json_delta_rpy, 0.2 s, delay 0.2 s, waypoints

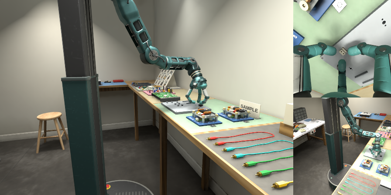R 507 79 35, 1 0 -100, -49 87 -1, 28, tips 0 -22 136, 19 11 136, -19 11 136. Base. Camera 154 -867 277, 5 98 -20, 100 -6 -2

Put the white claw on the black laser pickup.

{"arm": {"position": {"x": 3.0, "y": 15.8, "z": -8.2}, "rotation": {"roll": 0.0, "pitch": 0.5, "yaw": 9.5}, "thumb": {"thumb_x": 0.0, "thumb_y": 0.5, "thumb_z": 0.7}, "index": {"index_x": -0.1, "index_y": 0.4, "index_z": -0.1}, "middle": {"middle_x": 0.1, "middle_y": 0.4, "middle_z": -0.1}}}
